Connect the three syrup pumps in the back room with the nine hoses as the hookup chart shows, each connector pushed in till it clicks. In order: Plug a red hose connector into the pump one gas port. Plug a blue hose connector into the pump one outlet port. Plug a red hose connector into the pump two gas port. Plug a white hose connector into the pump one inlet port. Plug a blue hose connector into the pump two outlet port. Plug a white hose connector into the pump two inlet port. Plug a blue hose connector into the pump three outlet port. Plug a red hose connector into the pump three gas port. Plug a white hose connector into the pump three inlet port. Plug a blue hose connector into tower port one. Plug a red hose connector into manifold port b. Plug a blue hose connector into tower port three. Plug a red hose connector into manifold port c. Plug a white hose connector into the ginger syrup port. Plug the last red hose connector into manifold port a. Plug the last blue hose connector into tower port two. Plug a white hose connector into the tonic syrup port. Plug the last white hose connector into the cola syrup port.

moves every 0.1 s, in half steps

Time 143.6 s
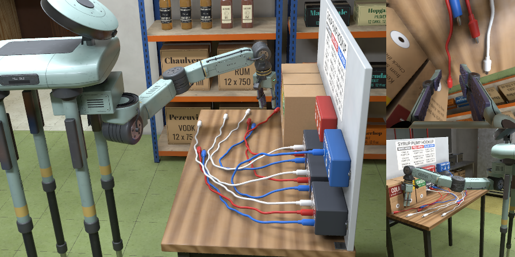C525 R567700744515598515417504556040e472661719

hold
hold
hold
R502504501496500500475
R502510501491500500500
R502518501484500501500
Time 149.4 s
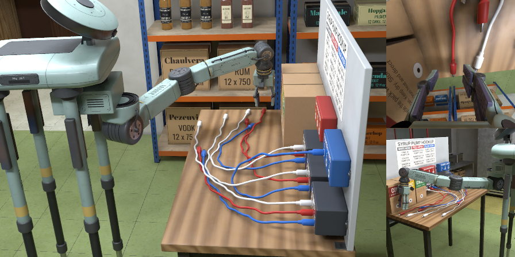C525 R565703756506598520404500527051e478661716

R492538507500494500500
R495540504e494516508
R499532502e495508504
R500520500
R500512500
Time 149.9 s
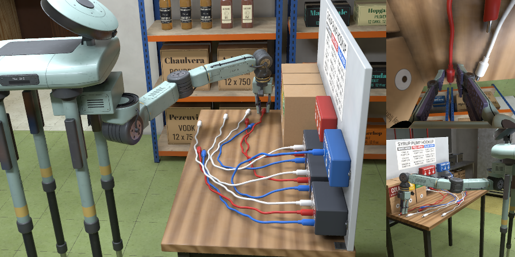C525 R564712757505598520403500525027e476665718

R500506500
hold
R501500498500500500473
hold
hold
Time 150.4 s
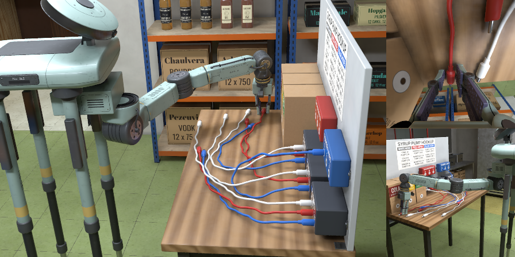C525 R564713757505598520403500525025e476665718

hold
hold
hold
hold
hold
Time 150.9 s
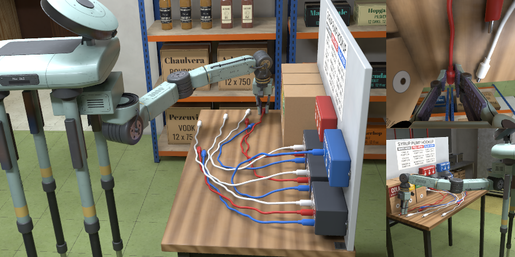C525 R564713757505598520403500525017e476665718

hold
hold
R498486499500502500500
R496466495500504500500
R491436491500510500500
